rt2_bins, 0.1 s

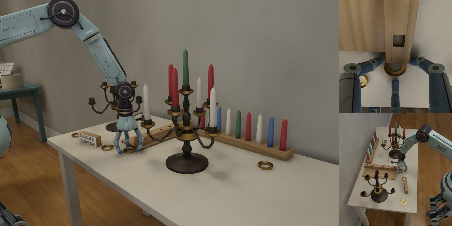R 481 -236 738, 0 0 -100, -46 -89 0, 67, tips 0 -41 146, 36 21 147, -36 20 146. Base. Camera -96 -1118 1172, 66 70 -26, 72 -69 -3

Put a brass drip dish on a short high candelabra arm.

0 128 128 127 128 128 128 135 128 128 128 128 128 128 128 128 128 128 128 128
